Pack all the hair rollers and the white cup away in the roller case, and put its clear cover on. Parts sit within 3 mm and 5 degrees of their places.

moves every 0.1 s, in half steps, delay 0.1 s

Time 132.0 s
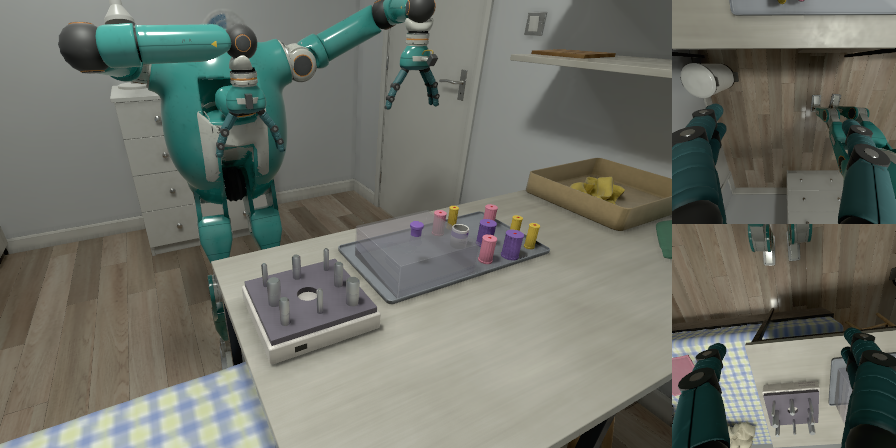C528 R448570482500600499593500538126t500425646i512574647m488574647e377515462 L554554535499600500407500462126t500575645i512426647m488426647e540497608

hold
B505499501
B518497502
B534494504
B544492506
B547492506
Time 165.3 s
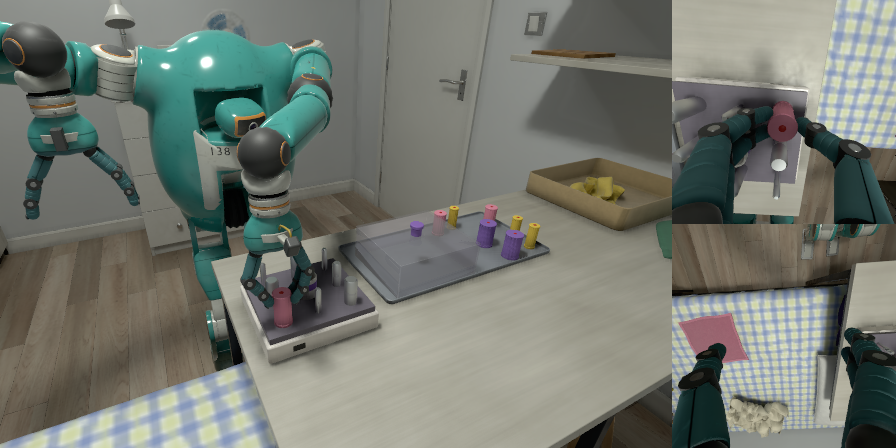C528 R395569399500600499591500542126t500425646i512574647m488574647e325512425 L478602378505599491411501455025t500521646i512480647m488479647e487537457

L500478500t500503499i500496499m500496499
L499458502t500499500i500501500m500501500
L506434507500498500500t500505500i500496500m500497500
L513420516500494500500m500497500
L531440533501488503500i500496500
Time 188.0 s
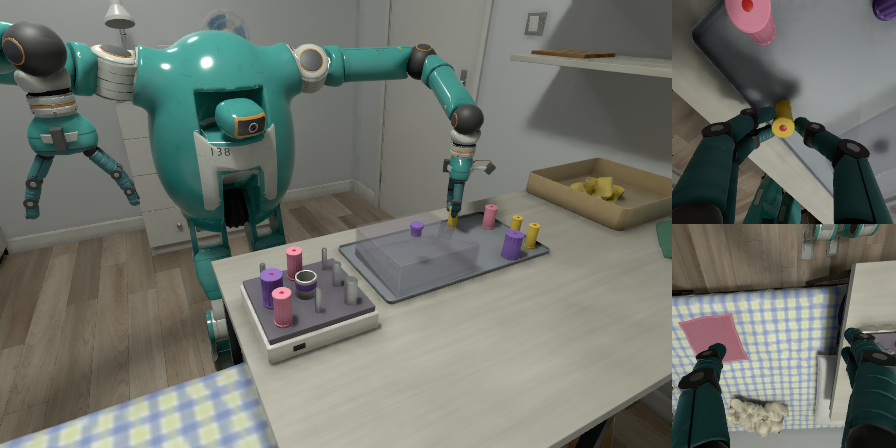C528 R395569399500600499591500542126t500425646i512574647m488574647e325512425 L579614485500600500476500403018t500519645i512483647m488484647e562529553

L500496500t500497499i500502499m500503499
L500478500t500492497i500504498m500505498
L500452500t500488496i500506497m500508497
L500422500
L498404499i500508497m500509497
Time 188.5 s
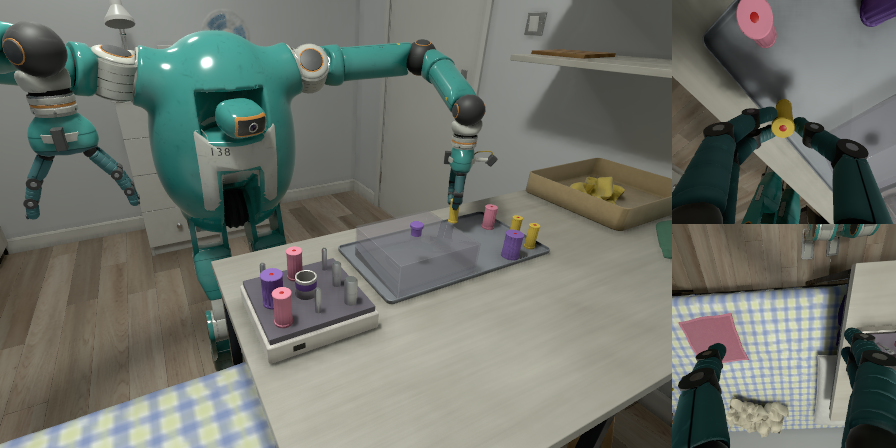C528 R395569399500600499591500542126t500425646i512574647m488574647e325512425 L579606485500600500476500403016t500518645i512485646m488485647e561526554

L486400491
L471412481
L446440461t500490496
L424470445
L414490439e512524445
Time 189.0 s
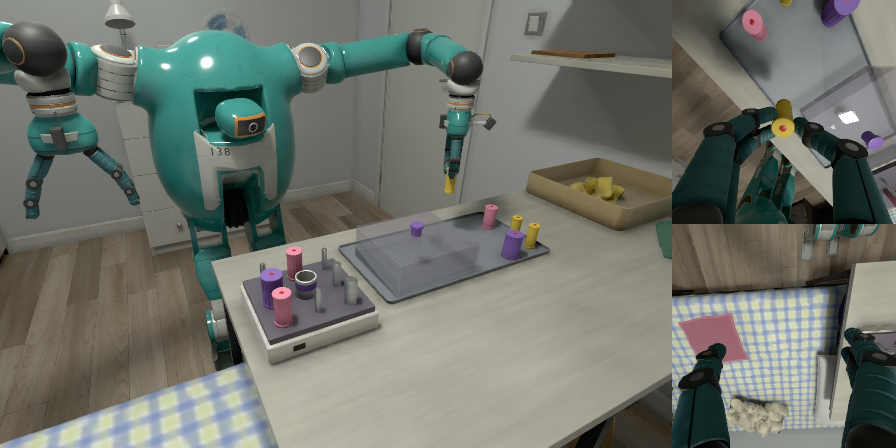C528 R395569399500600499591500542126t500425646i512574647m488574647e325512425 L570584478501600500476500403016t500518645i512485646m488485647e560519554

L413498436
L411500435499498502500
L410502437
L412500438
L413502436
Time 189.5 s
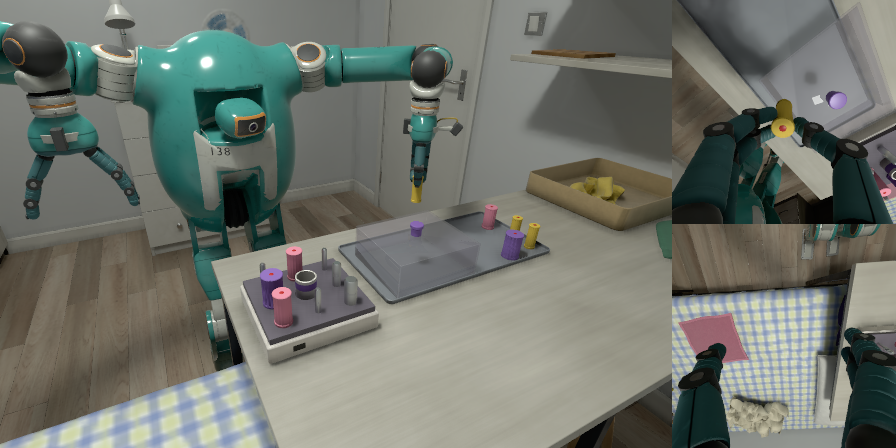C528 R395569399500600499591500542126t500425646i512574647m488574647e325512425 L545583461500600500477500403016t500517645i512485646m488485647e563527536

L411502435
L413500436
L412500438
L412500438
L411500435
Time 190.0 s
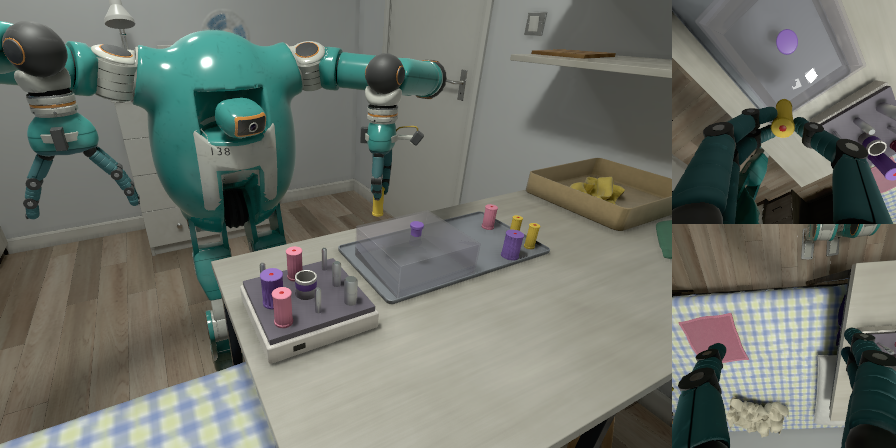C528 R395569399500600499591500542126t500425646i512574647m488574647e325512425 L521583443500600500477500403016t500517645i512485646m488485647e558535510

L413500436
L412500438
L412500438
L413500436
L412500438499500502500
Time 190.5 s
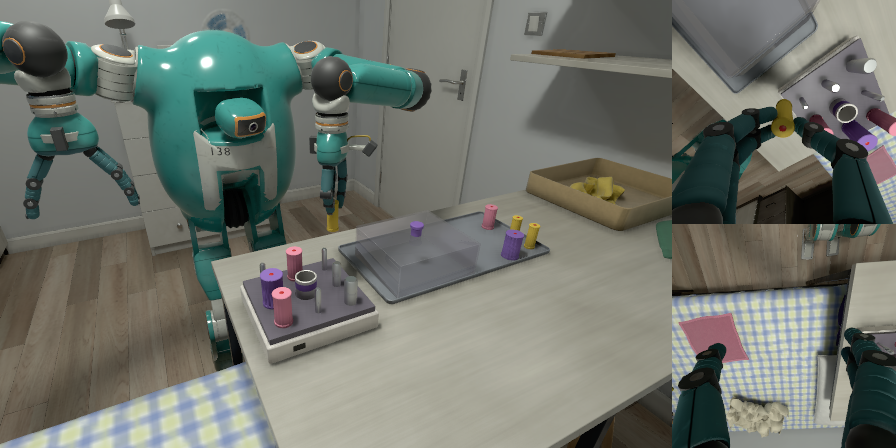C528 R395569399500600499591500542126t500425646i512574647m488574647e325512425 L496583426501600500477501403016t500517645i512485646m488485647e544538485

L412500438
L413500436
L414502439
L419506443
L442516460
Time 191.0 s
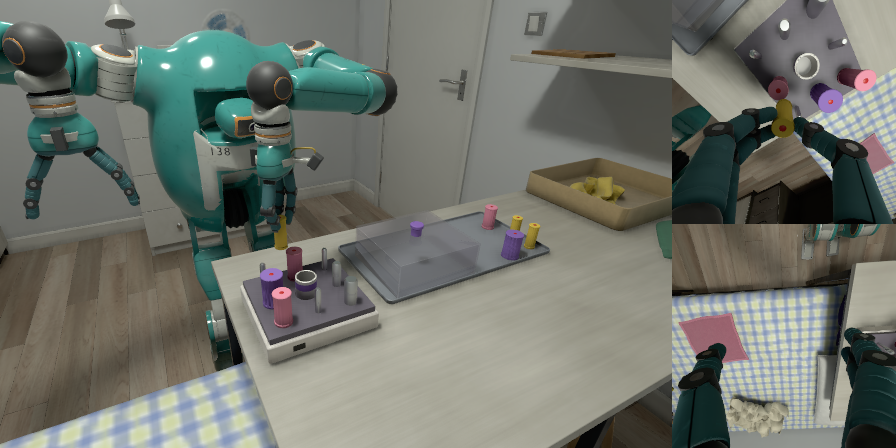C528 R395569399500600499591500542126t500425646i512574647m488574647e325512425 L472584409500600501476501403016t500517645i512485646m488485647e521536467

L470524478
L490518492
hold
hold
L500498500
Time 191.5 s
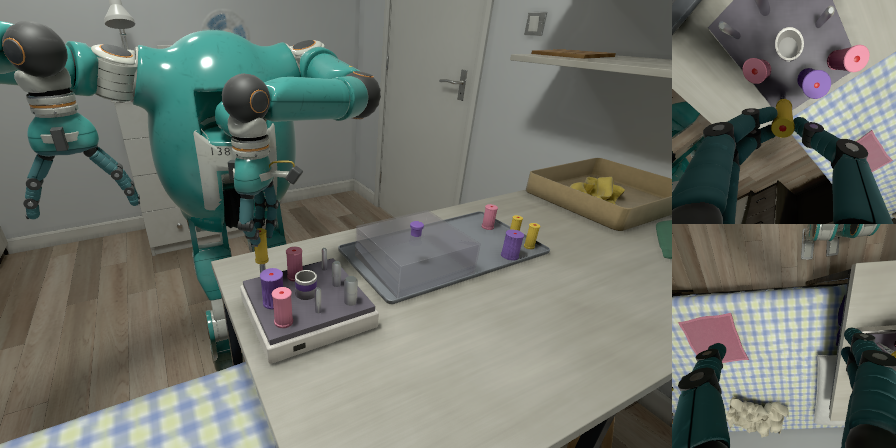C528 R395569399500600499591500542126t500425646i512574647m488574647e325512425 L466588404500600500477500403016t500517645i512485646m488485647e512537462

hold
hold
L500510500504500499500
L498520499506500500500
L497526501
L499530502502500501500
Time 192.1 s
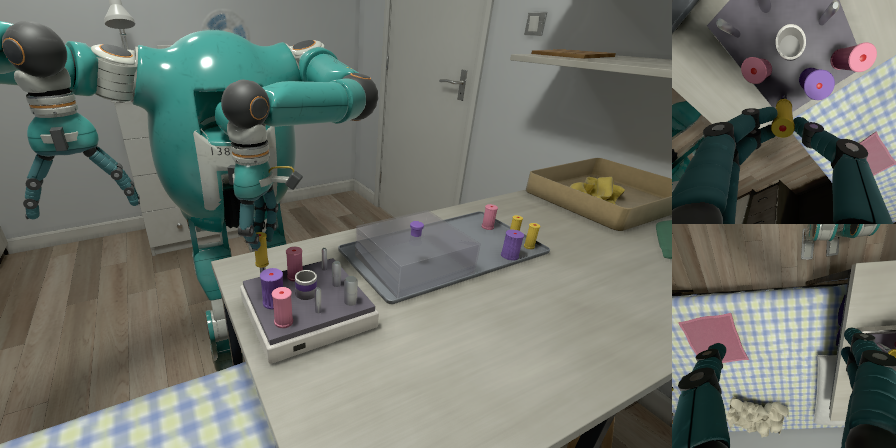C528 R395569399500600499591500542126t500425646i512574647m488574647e325512425 L465590404500600503477503403016t500517645i512485646m488485647e511538462

L500540500
L501550498
L500542500
L500530500
L500514500
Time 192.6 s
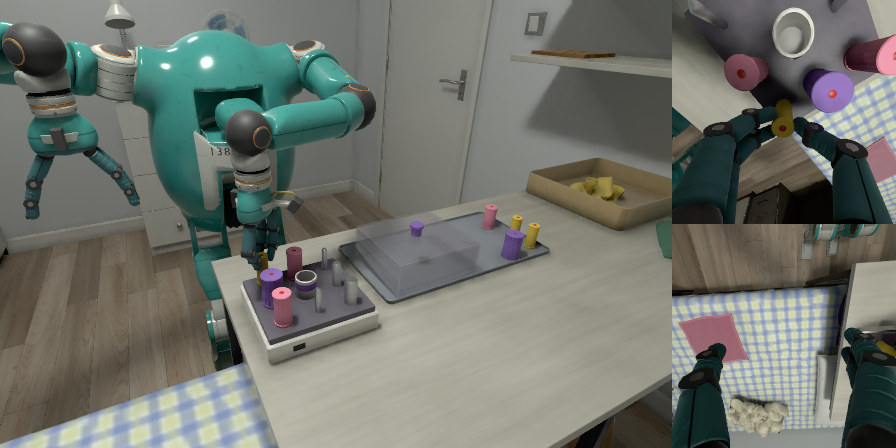C528 R395569399500600499591500542126t500425646i512574647m488574647e325512425 L465601404500600503477503403016t500517645i512485646m488485647e510543463

hold
L500502500
hold
Lt500493497i500506498m500507497
L500500500t500498499i500502499m500502499
Lt500501500i500499500m500499500
L500498500t500502500i500498500m500498500
L500494500t500503500i500497500m500497500
L500478500t500504500i500496500m500496500
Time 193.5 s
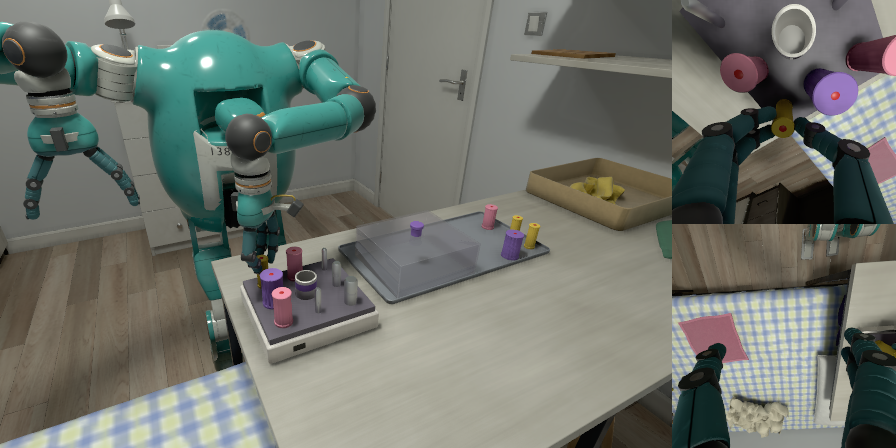C528 R395569399500600500591500542126t500425646i512574647m488574647e325512425 L465602404500600503477503403019t500519645i512483646m488484647e510544463

L502460501t500504500i500495500m500494500
L513438505t500512500i500488500m500487500
L531430509t500510500i500489500m500488500
L561448518
L587478530500500500500i500496500
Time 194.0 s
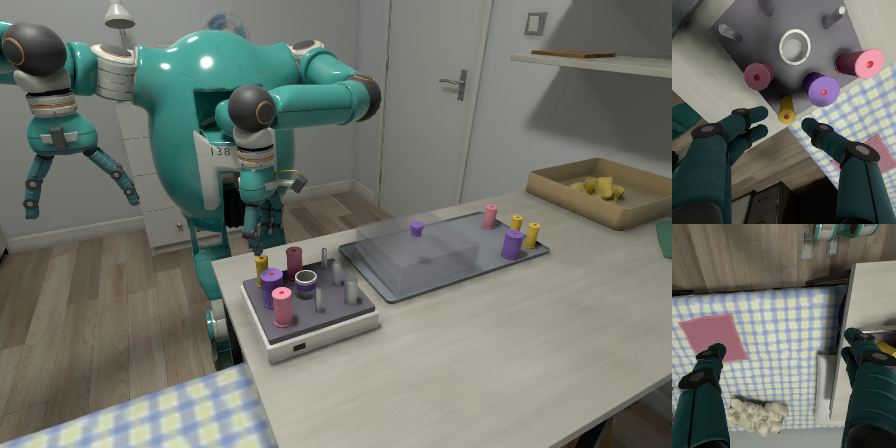C528 R395569399500600499591500542126t500425646i512574647m488574647e325512425 L469589405500600503477503403041t500530645i512473646m488472647e514537463

L600494535
L601498533
L599498532
L599500532e561506554
L599500532
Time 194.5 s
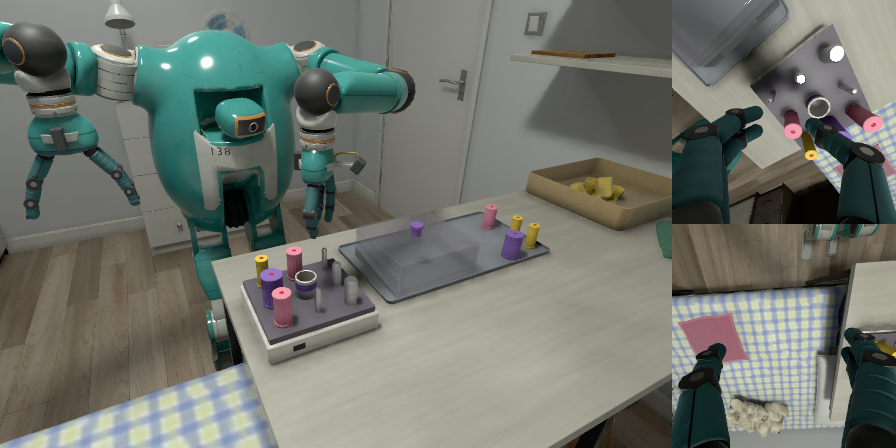C528 R395569399500600499591500542126t500425646i512574647m488574647e325512425 L495586414499600503477502403047t500533645i512469646m488468647e534536476

L601500533498500499500
L599500532
L598500534
L598500534
L601500533
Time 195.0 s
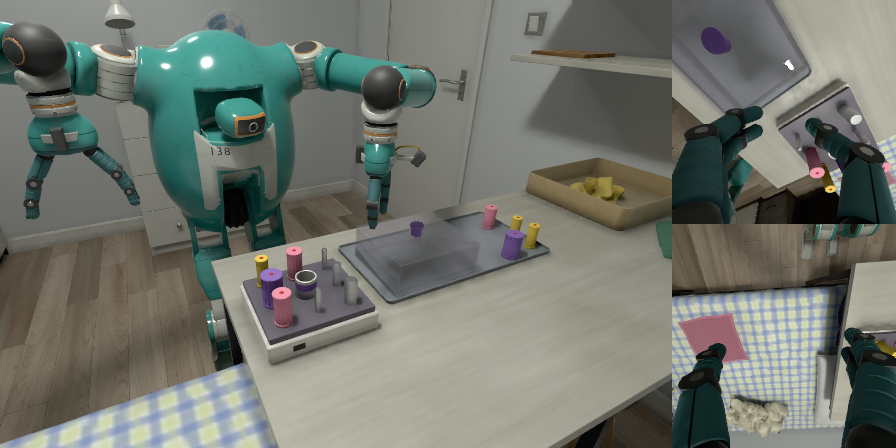C528 R395569399500600499591500542126t500425646i512574647m488574647e325512425 L522586423499600502477501403047t500533645i512469646m488468647e548536492

L601500533
L599500532499500497500
L599500532
L599500532
L599500532
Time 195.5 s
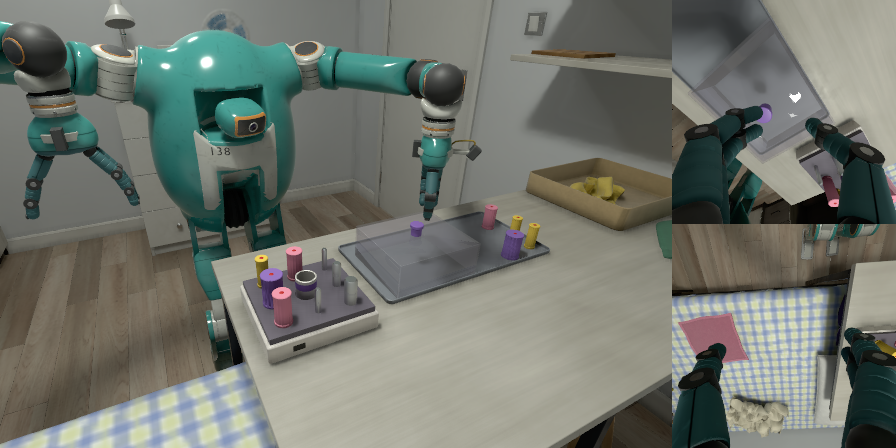C528 R395569399500600499591500542126t500425646i512574647m488574647e325512425 L550586432500600501476501403047t500533645i512469646m488468647e556534505

L599500532
L599498532
L599500532498500499500
L597504531
L598508534
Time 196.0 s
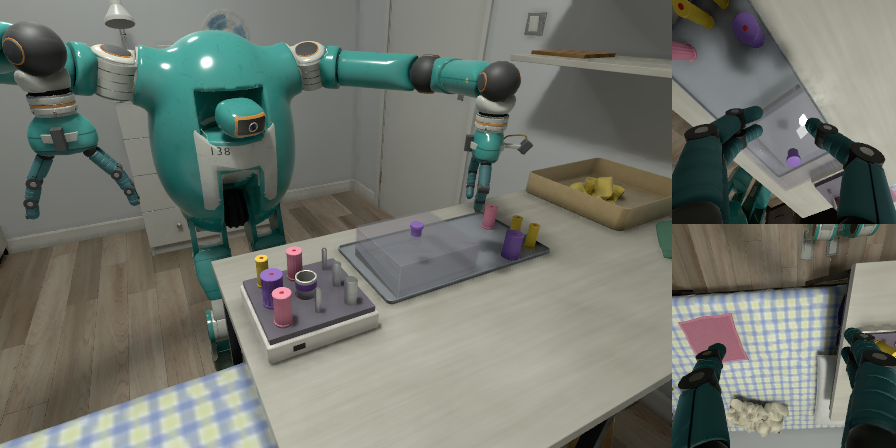C528 R395569399500600499591500542126t500425646i512574647m488574647e325512425 L578586441500600501477501403047t500533645i512469646m488468647e559532513

L593516532
L586528527
L567550520
L548568515
L523566506
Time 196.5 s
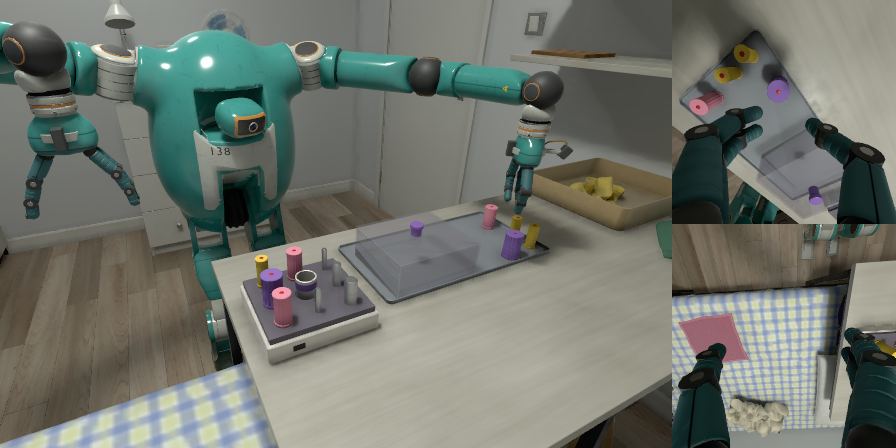C528 R395569399500600499591500542126t500425646i512574647m488574647e325512425 L602593449499600500477500403047t500533645i512469646m488468647e557534508

L508552501
L500528500
L500508500
L500500500
hold
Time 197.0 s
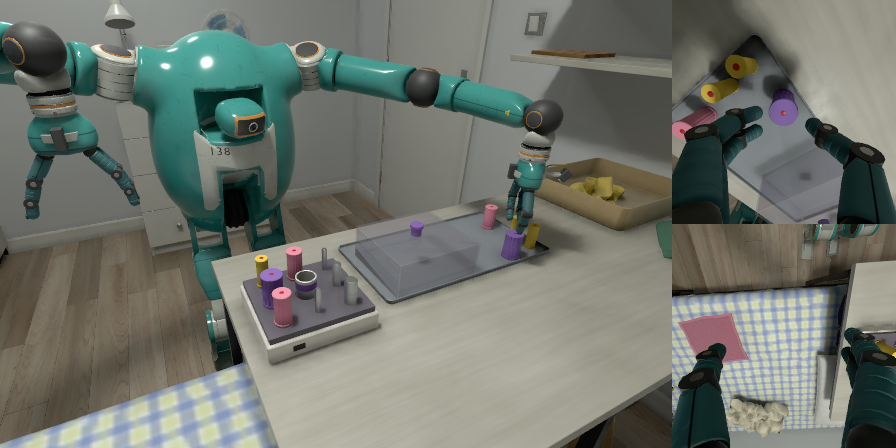C528 R395569399500600499591500542126t500425646i512574647m488574647e325512425 L605604450500600500476500403047t500533645i512469646m488468647e556539506

L500504500
L501518498
L501534498
L501542498
L502536501t500497500i500504500m500504500
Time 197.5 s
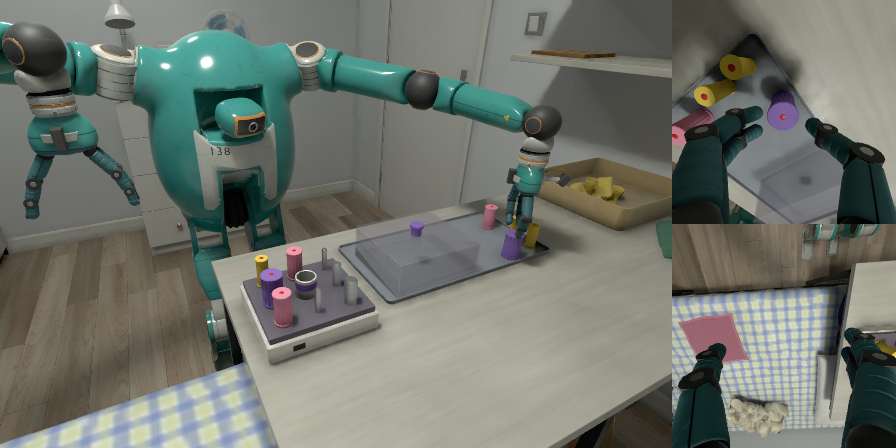C528 R395569399500600499591500542126t500425646i512574647m488574647e325512425 L605608449500600500477500403047t500533645i512469646m488468647e555541504

L500522500t500496500i500505500m500505500
L500508500m500505500
Lt500496500i500505500m500505500
Lt500496500i500504500m500505500
Lt500496500i500504500m500505500
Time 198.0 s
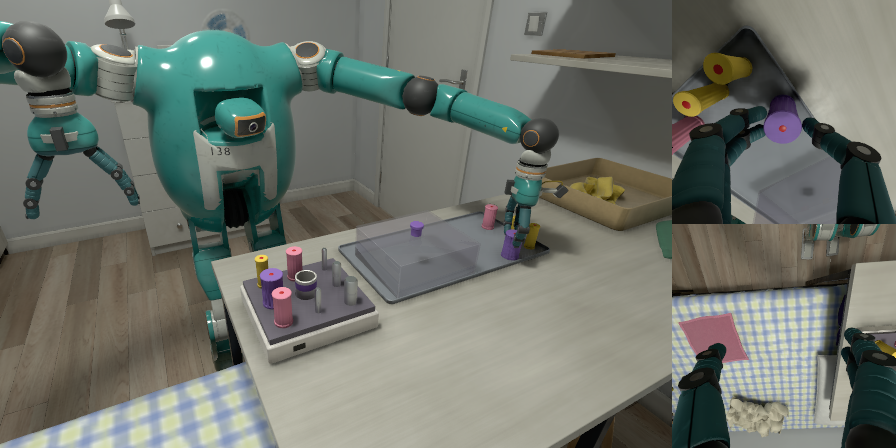C528 R395569399500600499591500542126t500425646i512574647m488574647e325512425 L605613449500600500477500403038t500529645i512474646m488474647e554544502

Lt500501500i500499500m500501500
L500496500t500497499i500503499m500503499
L498478499t500492498i500506498m500506498
L494456498t500488497i500508498m500508498
L483430489
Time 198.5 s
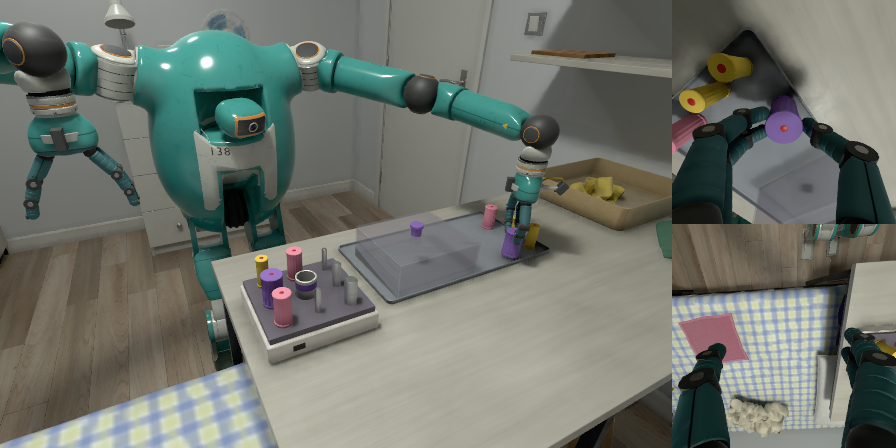C528 R395569399500600499591500542126t500425646i512574647m488574647e325512425 L605610449500600500477500403033t500527645i512477646m488476647e554543503

L467416479i500508498m500509497
L447420470
L432436460
L420454451m500508498
L414470449
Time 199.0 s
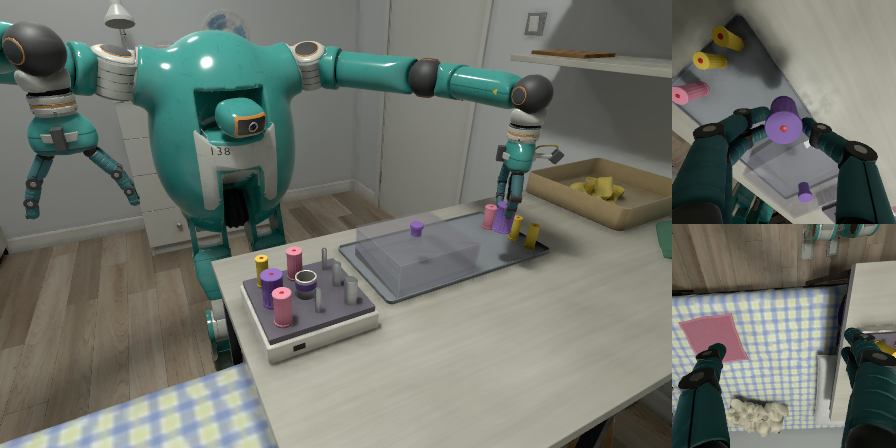C528 R395569399500600499591500542126t500425646i512574647m488574647e325512425 L591591441501600500477500403032t500526645i512477646m488476646e557534508

L410486448
L409494445
L409498445
L409498447
L409500447
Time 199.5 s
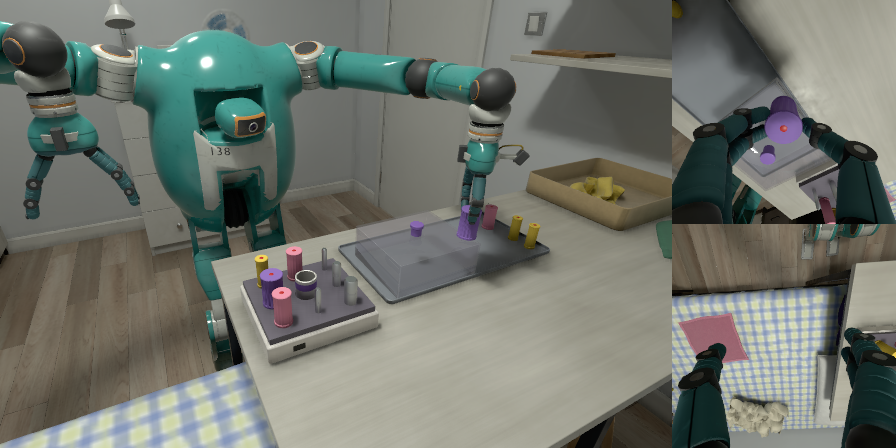C528 R395569399500600499591500542126t500425646i512574647m488574647e325512425 L566588427500600501477501403032t500526645i512477646m488476646e554533501

L409500445
L409500445
L407500445
L409502445499500502500
L410500448
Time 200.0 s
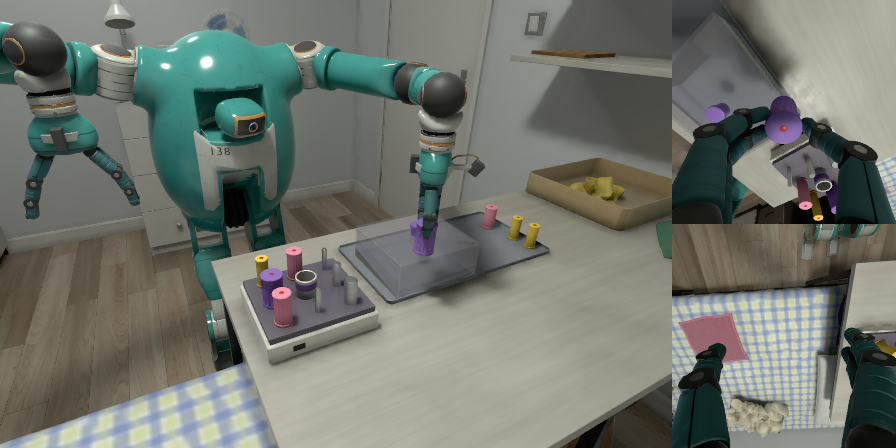C528 R395569399500600499591500542126t500425646i512574647m488574647e325512425 L541588412500600500477501403032t500526645i512477646m488476646e546534488

L410500448
L409500445
L411500446
L412500449
L430500459
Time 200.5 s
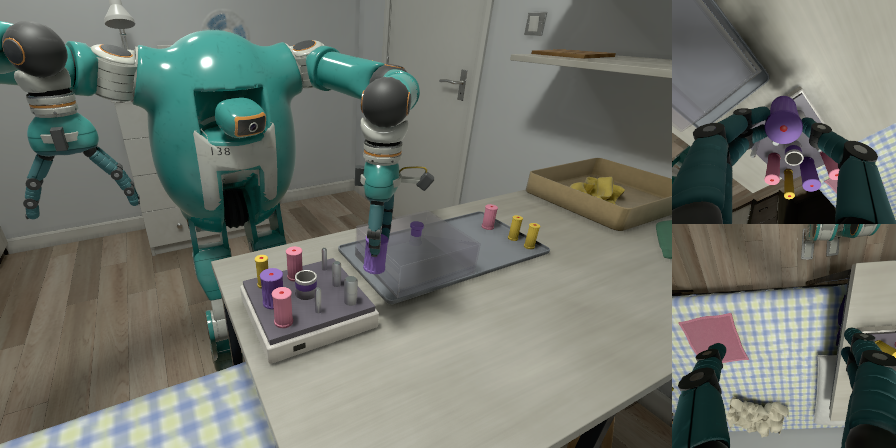C528 R395569399500600499591500542126t500425646i512574647m488574647e325512425 L516588397500600500476500403032t500526645i512477646m488476646e530534472

L451498471
L476500485
hold
hold
hold
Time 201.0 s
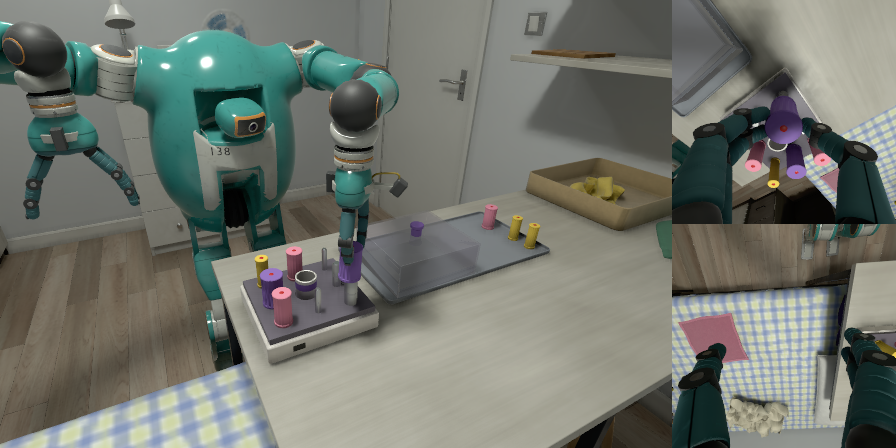C528 R395569399500600499591500542126t500425646i512574647m488574647e325512425 L507588392500600500477500403032t500526645i512477646m488476646e519533465

L501508503499500497500
L501518503498500493500
L501526503
L500530500
L500540500
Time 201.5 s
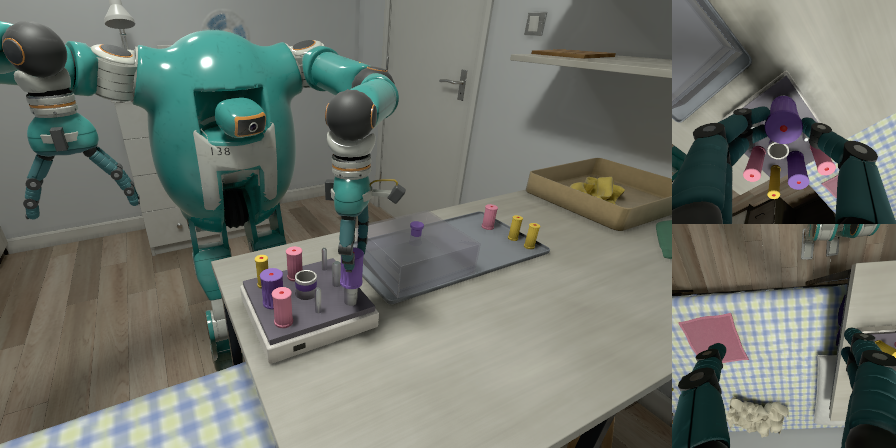C528 R395569399500600499591500542126t500425646i512574647m488574647e325512425 L507592392503600499477500403032t500526645i512477646m488476646e520535466

L500546500
L500540500
L500528500
L502514501
L500504500
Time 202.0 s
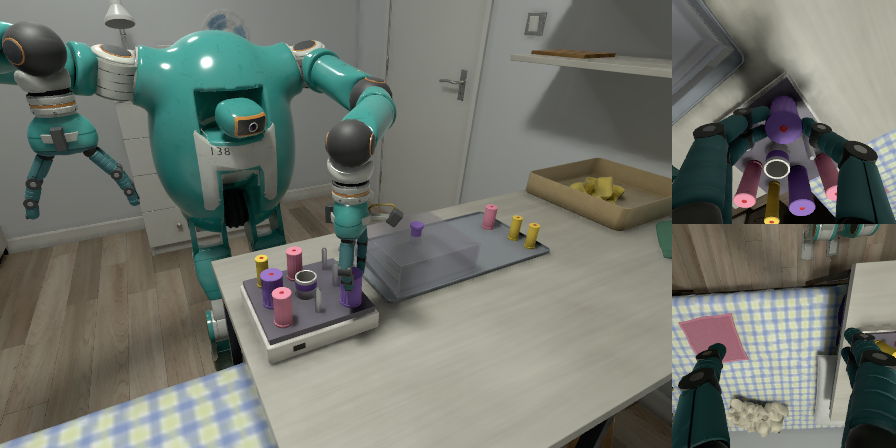C528 R395569399500600499591500542126t500425646i512574647m488574647e325512425 L507602392503600499477500403032t500526645i512477646m488476646e519540466

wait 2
L500500500t500495498i500504499m500504499
Lt500501500i500501500m500501500
L500498500t500501500i500498500m500498500
L500494500t500502500i500497500m500497500e500504500
L500478500t500503500i500496500m500496500
L502460501t500499500i500499500m500499500
